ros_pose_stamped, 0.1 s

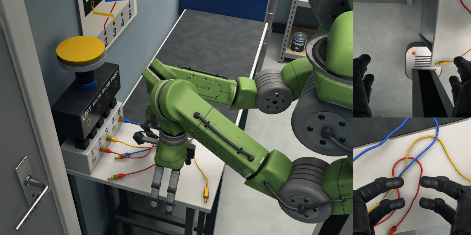R 462 -95 65, -2 -10 -99, -98 20 0, 21, tips 18 -19 131, 18 18 131, -18 18 130, -18 -19 131. L 358 152 187, 0 0 -100, 0 -100 0, 126, tips 18 74 147, 18 -74 147, -18 -74 147, -18 74 147. Base. Camera 185 722 932, 21 -71 -67, -95 -30 3
right_pose: {position: {x: 0.4617, y: -0.0946, z: 0.0648}, orientation: {x: 0.632, y: -0.773, z: 0.030, w: 0.040}}
right_gripper: {position: 0.0210}
right_thumb: {thumb_x: 0.0183, thumb_y: -0.0186, thumb_z: 0.1310}
right_index: {index_x: 0.0184, index_y: 0.0184, index_z: 0.1307}
right_middle: {middle_x: -0.0184, middle_y: 0.0182, middle_z: 0.1303}
right_ring: {ring_x: -0.0184, ring_y: -0.0190, ring_z: 0.1307}
left_pose: {position: {x: 0.3576, y: 0.1518, z: 0.1873}, orientation: {x: 1.000, y: 0.000, z: 0.000, w: 0.000}}
left_gripper: {position: 0.1261}
left_thumb: {thumb_x: 0.0184, thumb_y: 0.0740, thumb_z: 0.1466}
left_index: {index_x: 0.0184, index_y: -0.0741, index_z: 0.1465}
left_middle: {middle_x: -0.0184, middle_y: -0.0741, middle_z: 0.1465}
left_ring: {ring_x: -0.0184, ring_y: 0.0741, ring_z: 0.1465}
base: {forward: 0.0000, left: 0.0000, turn_left: 0.000}

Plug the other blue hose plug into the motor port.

right_pose: {position: {x: 0.4864, y: -0.0789, z: 0.0610}, orientation: {x: 0.473, y: -0.880, z: 0.014, w: 0.028}}
right_gripper: {position: 0.0209}
right_thumb: {thumb_x: 0.0188, thumb_y: -0.0195, thumb_z: 0.1313}
right_index: {index_x: 0.0184, index_y: 0.0182, index_z: 0.1307}
right_middle: {middle_x: -0.0184, middle_y: 0.0180, middle_z: 0.1304}
right_ring: {ring_x: -0.0184, ring_y: -0.0188, ring_z: 0.1306}
left_pose: {position: {x: 0.3576, y: 0.1518, z: 0.1871}, orientation: {x: 1.000, y: 0.000, z: -0.001, w: 0.001}}
base: {forward: 0.0002, left: 0.0000, turn_left: 0.000}
